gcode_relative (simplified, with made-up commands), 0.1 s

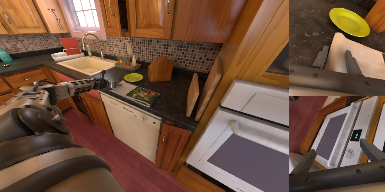R 341 -515 1230, 34 62 -71, 42 57 71, 110. L 511 662 927, 89 10 -45, 18 -98 12, 41. Head 39 36. Camera 108 55 1320, 63 51 -59, 63 -78 0

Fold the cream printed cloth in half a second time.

T2 G91 G1 X0.2 Y-1.6 Z-0.6 A0.0 B0.0 C0.0 S31.2
